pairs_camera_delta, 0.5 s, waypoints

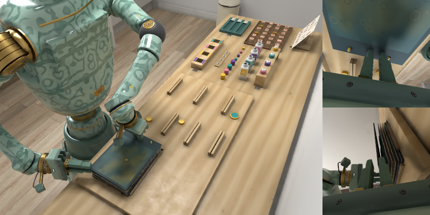R -243 199 882, 100 8 -5, -3 76 65, 12. L -86 102 972, 19 50 84, -86 -34 39, 12. Base. Camera 813, -3 -73 -69

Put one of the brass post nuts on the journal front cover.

R: position x=-63 y=-11 z=-19 rotation rx=+0.1 ry=+0.0 rz=+0.0 grip=+28 | L: position x=+0 y=-12 z=-9 rotation rx=+0.0 ry=-0.8 rz=-0.7 grip=+7 | base forward=+0 left=+0 turn_left=+0.0
